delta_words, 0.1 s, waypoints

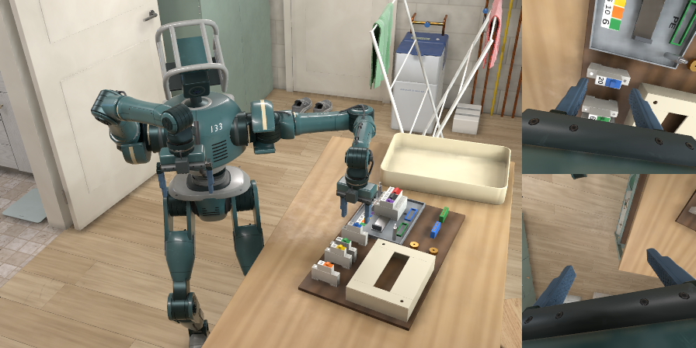R -238 826 1248, 0 100 0, 100 0 6, 110. L 231 1061 1413, 0 100 0, 85 0 -52, 64. Base. Camera 1173, -3 53 85, 100 5 0

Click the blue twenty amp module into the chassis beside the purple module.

R right 0 L down 6 tipaway 0 B500500500
